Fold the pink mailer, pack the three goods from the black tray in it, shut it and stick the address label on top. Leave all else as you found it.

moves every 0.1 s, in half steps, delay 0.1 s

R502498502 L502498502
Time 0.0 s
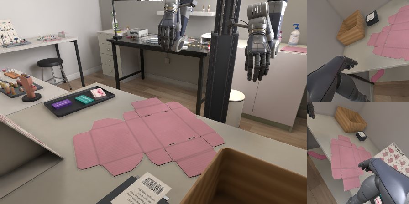C526 R519549498500600500477500403096t515488623i521606624m504606625r487607622l472604602e529560567 L590567446500600500523500597096t515512623i521394624m504394625r487393622l472396602e640561517

B503499494
B510495480
B519490462
B526486449
B529484443
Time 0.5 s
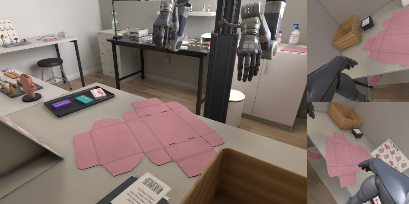C526 R511548500500600500469500405096t515488623i521606624m504606625r487607622l472604602e526560568 L577566443500600500531500595096t515512623i521394624m504394625r487393622l472396602e634560511

L494502499 B528484444
R501500504 B523487453
B515492468
B506497487
hold
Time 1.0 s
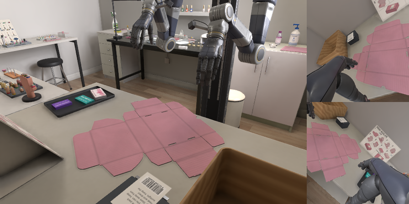C526 R489549506501600500453500412096t515488623i521606624m504606625r487607622l472604602e518560572 L545567439501600500547500588096t515512623i521394624m504394625r487393622l472396602e613561495

hold
hold
hold
hold
hold
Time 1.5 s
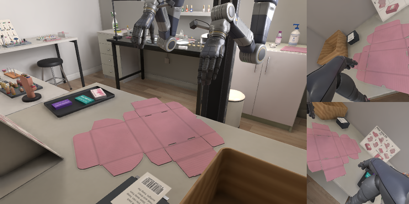C526 R491549506500600500453500412096t515488623i521606624m504606625r487607622l472604602e517560572 L546567439500600500547500589096t515512623i521394624m504394625r487393622l472396602e613560495

hold
hold
hold
hold
Rt517509502i501507497m500503500r500501500
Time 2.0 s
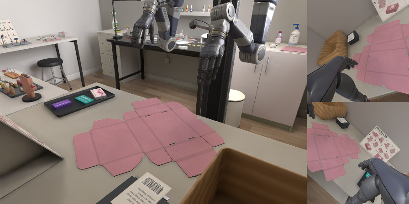C526 R491549507500600500453500412096t515488623i521606624m504606625r487607622l472604602e517560572 L546566439500600500547500588096t515512623i521394624m504394625r487393622l472396602e613560495

Rt548539497i502520490m500516497r499508497l499502499
Rt560569479i504529482m500529491r498521491l496506496
Rt539589459i505531475m500538481r496526486l492512490
Rt500581455m500530481r496527481l490514487
Rt482552469m501516488r497517486l492514486
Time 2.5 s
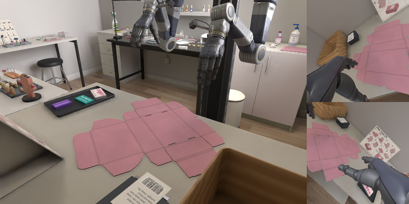C526 R490549506500600500453500412059t579565598i525636605m504641613r485630611l467611598e517560572 L546567439500600500547500588096t515512623i521394624m504394625r487393622l472396602e613560495

Rt481526483i501503496m501505495r499506495l495507493
Rt490506498i501501499m500492507r500498502l498503496
Rt494494509i502492508m500451522r501476516l500494505
Rt489485516i503483514m500403501r504424513l506456517
Rt481480517i502479515m501402459r507401474l514424495
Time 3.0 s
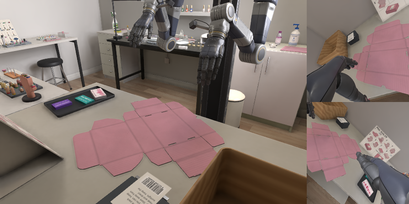C526 R490549506500600500453500412016t556599581i528636606m504622622r483627612l462615594e517560572 L546567439500600500547500588096t515512623i521394624m504394625r487393622l472396602e613560495

Rt477484510i501483510m502438442r506425441l515427461
Rt485490504i500489506m501482459l518462450
Rt492498499i500492503l507494466
Rt499497502m500500493l499501488
Rt500498502m500501495r500500498l500501497
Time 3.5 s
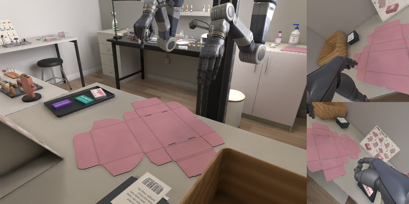C526 R490549506500600500453500412000t533581593i529612621m506539569r490538560l478537557e517560572 L546567439500600500547500588096t515512623i521394624m504394625r487393622l472396602e613560495

Rt500497501m500501496l500501499 L498500500500502500500
L488502500502506500500
L476504502502512500500
L464508502502518498500
L453508499504524497500e481488469
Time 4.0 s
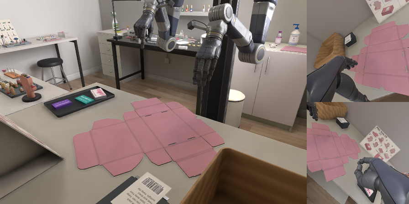C526 R490549506500600500453500412000t533578594i529610621m506540564r490537559l478538555e517560572 L542567439501600501552499585096t515512623i521394624m504394625r487393622l472396602e611560494

L443510499506528497500e477484459
L439512495506530497500e473482458
L436512494506534497500e471478454
L436510490504536497500e472472448
L439510483506536497500e473464443
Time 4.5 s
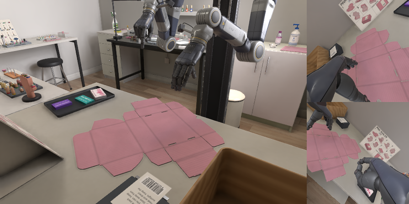C526 R490549506500600500453500412000t532578594i529610621m506540564r490537559l478538555e517560572 L525571437506600505575492566096t515512623i521394624m504394625r487393622l472396602e604555483

L446508476505534495500e472458439
L455506469506532497500e476454437
L465504457506528497500e480450438
L475500445504524497500e484444438
L486496435502520500500e489440439
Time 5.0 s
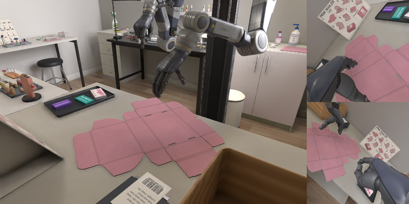C526 R490549506500600500453500412000t532578594i529610621m506540564r490537559l478538555e517560572 L512573428513599508590485540096t515512623i521394624m504394625r487393622l472396602e597543466

L499490425502514500500e493438442
L510484418502508502500e496436448
L519480412e501436453
L526474409499498504500e503438457
L533470410497496505500e504440463
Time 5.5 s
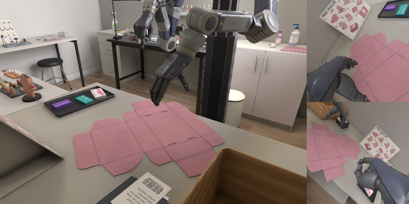C526 R490549506500600500453500412000t532578594i529610621m506540564r490537559l478538555e518560572 L513570406514599509594484531096t515512623i521394624m504394625r487393622l472396602e595526451

L535466414495494505500e505444469
L536466422495492505500e506450475
L536468432495492505500e507456479
L534470444494492503500e506462485
L528476457496494503500e503470491
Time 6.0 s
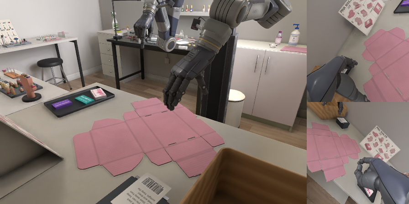C526 R490549506500600500453500412000t532578594i529610621m506540564r490537559l478538555e517560572 L522561383509599505592489538096t515512623i521394624m504394625r487393622l472396602e597511443

L520482473496496503500
L512490488
hold
hold
hold
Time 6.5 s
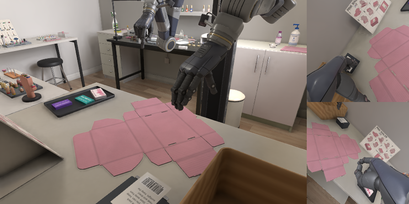C526 R490549506500600500453500412000t532578594i529610621m506540564r490537559l478538555e517560572 L526558377508600504591491540096t515512623i521394624m504394625r487393622l472396602e598507441

hold
hold
L503498506
hold
L505498505
hold
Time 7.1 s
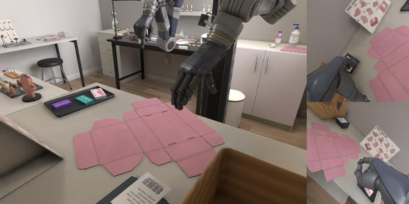C526 R490549506500600500453500412000t532578594i529610621m506540564r490537559l478538555e517560572 L526558378508600504591491540096t515512623i521394624m504394625r487393622l472396602e599508441

hold
R488510463496506503500 L500496502
R476522423493512505500
R472526409491514507500 L500498500
R472526409489516508500
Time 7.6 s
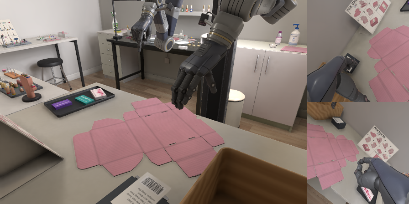C526 R487552495498600497448497414000t532578594i529610621m506540564r490537559l478538555e514559570 L526558378508600504591491540096t515512623i521394624m504394625r487393622l472396602e599508441

R474524409489516508500
R474524409489514508500e449484471
R472524409489514508500e450482465
R468524414489514508500e455482460
R451524429493510505500
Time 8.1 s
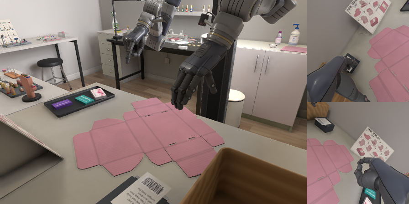C526 R478560470491599490438486423000t532578594i529610621m506540564r490537559l478538555e502556562 L526558378508600504591491540096t515512623i521394624m504394625r487393622l472396602e599507441

R437522449494506503500
R458512474
R485502494
hold
R502498502
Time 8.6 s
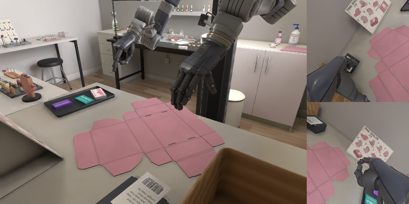C526 R468563460489599487435483426000t532578594i529610621m506540564r490537559l478538555e495553557 L525558378508600504591491540096t515512623i521394624m504394625r487393622l472396602e599507441

hold
hold
R500502502 L503500504
R500510502e496508499 L503508504e500510500
R502522502e494520499 L505520503e498522500
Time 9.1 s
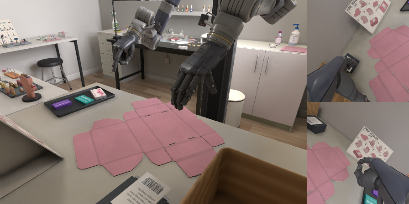C526 R468564460489598487435483426000t532578594i529610621m506540564r490537559l478538555e495553557 L526558378508600504591491540096t515512623i521394624m504394625r487393622l472396602e599508441

R502532502e495532497 L503532504e496532501
R500540502e500540498 L500542502e494538501
R502550502e502544500 L502550502e494544503
R502550502e504544501 L502548502e494544503
R502544502e500542498 L503544504e496542503
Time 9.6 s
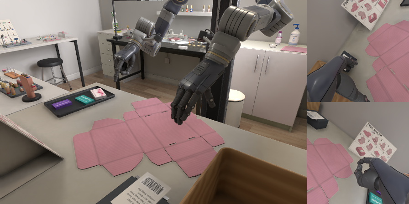C526 R468576460489598487435483426000t532578594i529610621m506540564r490537559l478538555e495563558 L526570378508600504591491540096t515512623i521394624m504394625r487393622l472396602e599517441

R500542502e498542498 L503542504e496542501
R502542502e498542498 L503540504e496542501
R502540502e497540496 L502540502e496540501
R502540502e497540496 L502540502e496540501
R502542502e498540498 L502542502e496542501
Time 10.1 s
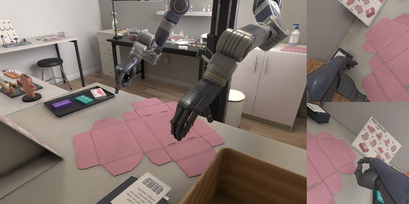C526 R468588460489598487435483426000t532578594i529610621m506540564r490537559l478538555e496575558 L526583378508600504591491540096t515512623i521394624m504394625r487393622l472396602e599530441

R502540502e498540498 L503540504e496540501
R500540502e498540498 L503540504e496540501
R500540502e497540496 L502538502e496540501
R502540502e497540496 L502540502e496540501
R502542502e498540498 L503540504e498540500
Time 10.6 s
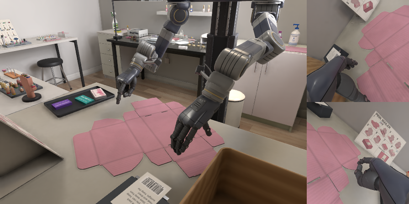C526 R468600460489598487435483426000t532578594i529610621m506540564r490537559l478538555e496587558 L526594378508600503591491540096t515512623i521394624m504394625r487393622l472396602e599542441

R502538502e497540496 L503538504e498540500
R502530502e491536493 L502530502e498538500
R502518500e489524494 L502516502e498526500
Re495508497
hold
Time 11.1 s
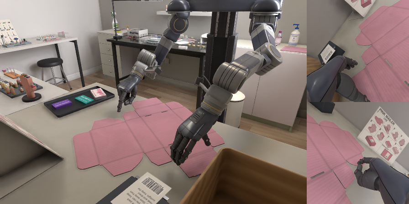C526 R468608460489598487435483426000t532578594i529610621m506540564r490537559l478538555e494597557 L526603378508600503591491540096t515512623i521394624m504394625r487393622l472396602e599552441

hold
hold
hold
R500510502 L503512504
R500522502 L503524504
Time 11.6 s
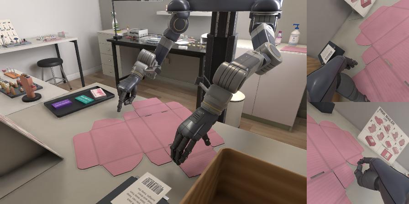C526 R468608460489598487435482426000t532578594i529610621m506540564r490537559l478538555e494597557 L526603378508600504591491540096t515512623i521394624m504394625r487393622l472396602e599552441

R502526502 L503528504
R502524502 L502524502
R505522503 L505522503
R509520505 L507520507
R513512506 L513512508
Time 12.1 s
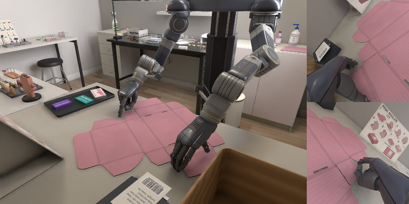C526 R469615460489598487435483426000t532578594i529610621m506540564r490537559l478538555e499600559 L526610378508600504591491540096t515512623i521394624m504394625r487393622l472396602e598554442

R517504507500498500500 L524504510500498500500
R506500499502490500500i500499501 L540504522500488500500
R493500491502480500500 L552504534500480500500
R490498487500476500500 L557502542502476500500m500503501
R492500485500476500500i499498501 L557502544502476498500e573540511
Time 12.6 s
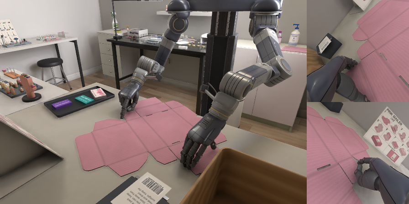C526 R470616460490599486443483420000t532578594i529611621m506540564r490537559l478538555e500600560 L535611383506600503587493549096t515512623i521394624m504392625r487393622l472396602e612565442

R494500485500476500500 L555502544502476498500m500503501
R496500484500478500500e466480501 L553502544502476498500
R498500484500478500500 L552504547502476498500m500503501
R500500484500476500500i501499500 L552504549504476499500
R503500481500476500500 L552504549504476499500m500504500
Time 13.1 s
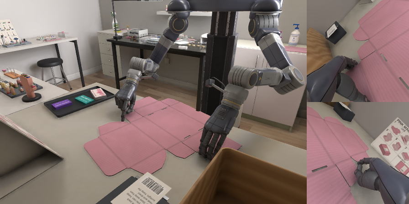C526 R468616455493598484462483409000t532578594i528610622m506540564r490537559l478538555e492595561 L548611395505600504574493567096t515512623i521394624m504392625r487393622l472396602e630576448

R503500481500478500500 L550504551502478498500
R505500481500478498500 L548504551502478498500
R507500481500478500500 L544502550504478497500m500504501e527526530
R504500489500486500500 L528502534504484497500m500503501
L512502514
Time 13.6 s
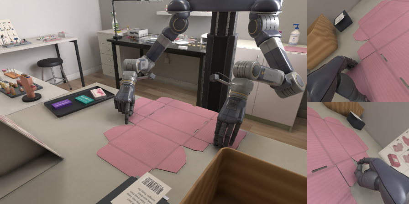C526 R469616450496598483482482403000t532578594i529610621m506540564r490537559l478538555e485591559 L560611408503600506558493581096t515512623i521394624m504394625r487393622l472396602e640586458

hold
hold
hold
B493503499
B483508498
B477510498
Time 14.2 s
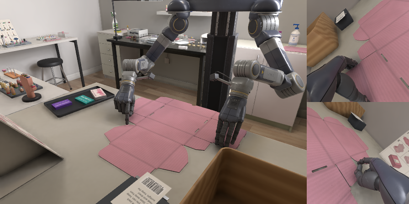C526 R470616450497598483482482403000t532578594i529611621m506540564r490537559l478538555e485590559 L561611409504600506557493582096t515512623i521394624m504393625r487393622l472396602e641586459

Ri500496501 Lm499505502 B482508499
hold
Ri500499500 Lm499501501
Ri500501500
Ri500500501 Lm500495500
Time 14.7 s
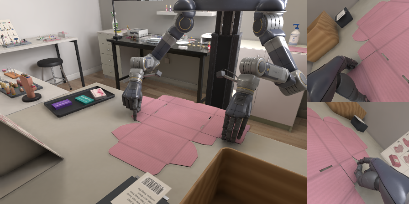C526 R476616456497598483482482403000t532578594i529609621m506540564r490537559l478538555e491590564 L568610415504600506557493582096t515512623i521394624m503400626r487393622l472396602e647586464

Lm501492499
Ri499499501 Lm501491499
Lm501492499
Ri500500499 Lm501493499
Lm501493499
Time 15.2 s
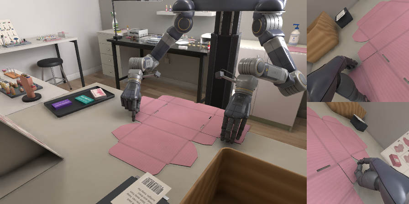C526 R476616455497598483482482403000t532578594i529611622m506540564r490537559l478538555e491590564 L567611414504600506557493582096t515512623i521394624m504396626r487393622l472396602e646587464

Ri500499500
R500492500 L500492500500500500500
R497480496i500498501 L497480496
R491476497496494501500 L489468510m500502500
R481488505490482500500i501500500 L474462542498504502500m500504501
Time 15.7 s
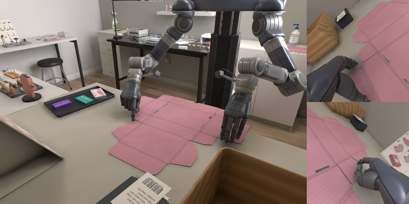C526 R475614455497598483482483403000t532578594i529610621m506540564r490537559l478538555e490589564 L567609414504600506557493582096t515512623i521394624m505389625r487393622l472396602e646586463

R470498513486474498500i500501500 L460468571496510503500
R466502515484472498500 L456488584493516505500
R468502513484472500500 L457504588491522507500e495522523
R467502511484472500500 L459508587491524509500e498522525
R467502511484470500500 L461508587491524509500e494522525
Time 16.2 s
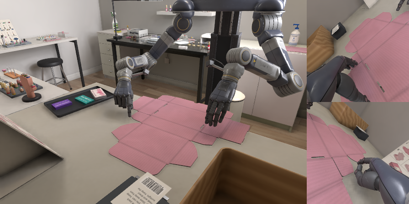C526 R468613457503596471504471404000t532578594i529610621m506540564r490537559l478538555e488587568 L556604432500600501567499575096t515512623i521394624m505393626r487393622l472396602e643588464

R467502511484470500500 L459508589491522509500e492522526
R473504508486470498500 L459508587491522509500
R481506505485470496500 L459508587491524509500
R484508502487470496500 L469510572493520507500
R486508500487470496500 L485514537495510505500
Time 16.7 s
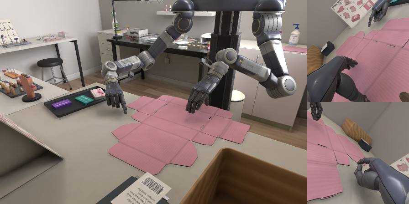C526 R460615459515590459529457414000t532578594i529610621m506540564r490537559l478538555e485585564 L544606455491599493581512557096t515512623i521394624m505393626r487393622l472396602e640594472

R486508500487470494500 L497520509
R486510500489470494500 L504522499498500500500
R490506500491476495500 L504520499498500502500
L502520500498500502500
L504518501493498505500e515508520
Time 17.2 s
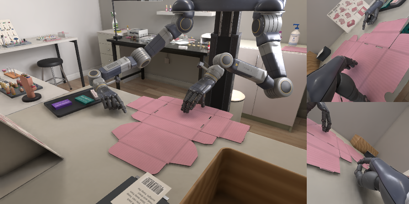C526 R456617458531584456547446431000t532578594i529610621m506540564r490537559l478538555e479576548 L542611460488599490583516553096t515512623i521394624m505393626r487393622l472396602e642597477

R503500504500500502500 L505512503485500510500e526514536
L507512503480500513500m499501500e532518552
L505512503478500516500e534514549
L504510501482500513500e529506532
L502506502e514502514
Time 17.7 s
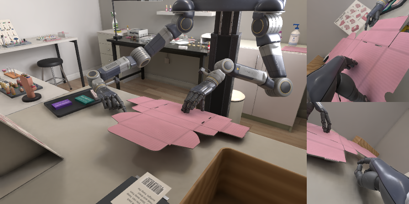C526 R456617458531584455548446431000t532578594i529610621m506540564r490537559l478538555e479575548 L542614460478594476581532550096t515512623i521394624m504393625r487393622l472396602e649601487

L502504500
Lm500502500
hold
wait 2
R504496501 Lm500502501
hold
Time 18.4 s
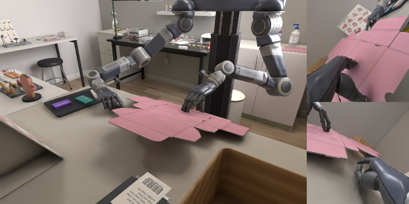C526 R456617458531584456548446431000t532578594i529610621m506540564r490537559l478538555e479575548 L542614460476593472580536549096t515513623i521394624m504393625r487393622l472396602e650601489

hold
hold
R530498483498494498500
R558498467498490498500
R567500459500488500500e509506482
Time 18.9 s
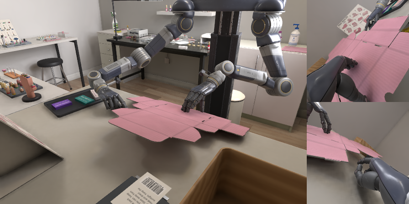C526 R461617456533583456550445433000t532578594i529610621m506540564r490537559l478538555e480576547 L542614460476593472580536549096t515513623i521394624m504393625r487393622l472396602e650601489

R565498460498488500500e507500479 Lt501499500m500503501
R565498460498488498500e510502474
R561500462500490498500 L504504497502500498500
R539498476500494500500i500499500 L503502495511500492500
R515496490 L501500494520500485500
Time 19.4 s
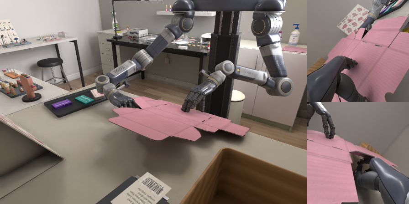C526 R477617445538583459556444439000t532578594i529610621m506540564r490537559l478538555e483578541 L542614460476593473580534549096t515513623i521394624m504393625r487393622l472396602e650601489

L501500494525500480500
R502498500500498500500i501501499 L499502496527498478500
Ri501503499 L499504494527498476500t499500500
R502496500498498500500 L499508494526500474500
R505494503i502504498 L499514496524500472500
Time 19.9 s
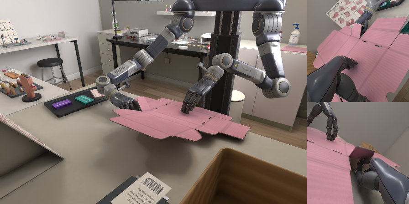C526 R478617445539583460557444439000t532578594i528606623m506540564r490537559l478538555e483577540 L542611460491599492584511553096t515512623i521394624m504394624r487393622l472396602e640598478

R509490507497496496500i502505498 L500518500522498470500
R517482516498488490500 L502522502519498477500
R524472523500478488500i504507497 Lm501502503
R528468524505472491500i505508497 L506526501510500488500
R530470522512472498500i506509497 Lm501501504
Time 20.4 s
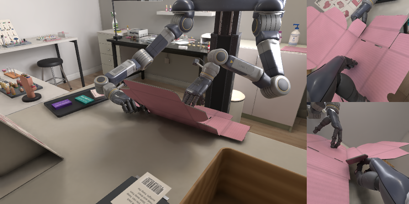C526 R481614449548580464559440445000t532578594i526603623m506540564r490537559l478538555e483576539 L541610459502600501584498554096t515512623i521394624m504395624r487393622l472396602e633592468

R533468519518480509500i506511496 L506526501509500491500
R535464519523488517500i505509496 L506522499505500493500m500499503
R538466522526496522500i504507496 L508524501503500495500m499497502
R540472524526502524500i504505497e480492540 L506524501504498497500m499496501
R546478525526504524500e484492539 L506526501504498499500m498496501
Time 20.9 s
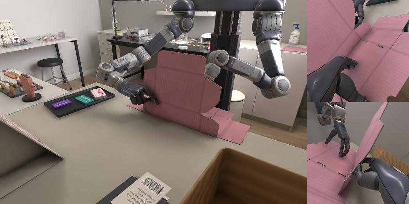C526 R489606454540590486571460442000t532578594i529614620m506540564r490537559l478538555e480573541 L541611459500600499584501554096t515512623i521394624m506397626r487393622l472396602e634593470

R551486527524508527500t501501500i505503498e489498534 L506530501502500500500m498495501
R557498528520510527500e491500534 L509532503500500500500m498494501
R555508528518510526500 L509530503500500500500m498493500
R531506517511508517500i503499500 Lm498494500
R511504506i502498501 L502520498505498495500t501501500
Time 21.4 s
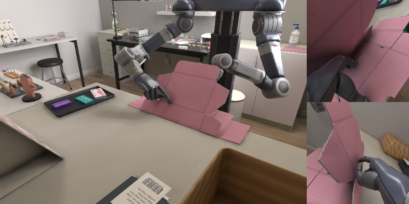C526 R500604462518598502570488430000t533578594i531618617m506540564r490537559l478538555e476572551 L542612460492600494584510553096t514511623i521394624m505394626r487393622l472396602e639597477

Ri501497502 Lm498496500
Ri501496503
Ri501495503
Ri500494503 Lt502500500m499501501
Ri500493503 L504516499m499502501
Ri500492504 Lm499503501
Ri500491504 Lt502501499m499504501
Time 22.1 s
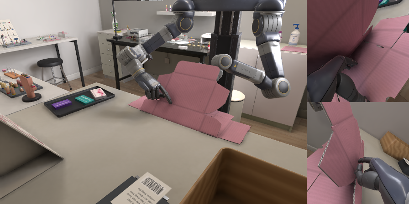C526 R501603462518598501569488429000t533578594i530616619m506540564r490537559l478538555e476572552 L542613459493600495584509554096t515512623i521394624m504389625r487393622l472396602e639598477

Ri500490504 Lt502500499m499505501
Ri500490504 Lm499506502
Ri500489504 Lt503498500m499507502
Ri500489504 Lt503497501m499508502
Ri500489504 Lt503495502m500509502
Ri500488504 Lm500510502
Ri500487504 Lm500511502
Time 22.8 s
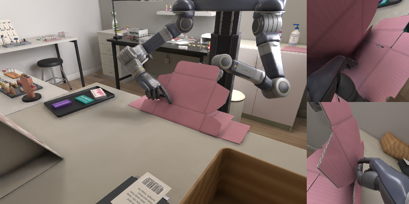C526 R501603462518598501569488429000t533578594i529614620m506540564r490537559l478538555e476572552 L542613459493600495584509553096t515513622i521394624m504389624r487393622l472396602e639598477

Ri500487504 Lm499512503
Ri500486504 Lt502496501m499513503
Ri500486504
Lm499514503
Lm499515503
Ri501487503 Lm499516503
Lm499517503
Lm499518503
Ri501487503 Lt501496501
Ri502486504 Lm499519503
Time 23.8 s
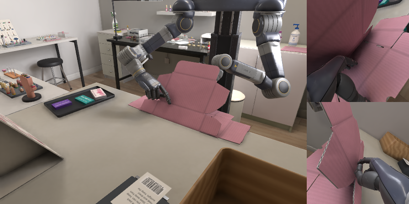C526 R501603462518598501569488429000t533578594i528610621m506540564r490537559l478538555e476572552 L542613459492600495584509553096t516512622i521394624m504389625r487393622l472396602e639597477

Lm499519502
hold
Ri502487504
R499506504 Lt500490503i500503501m500513501r500503500l500502501
R490494500499494504500 L502518500t500480502i500511501m500513500r500512500l500509504
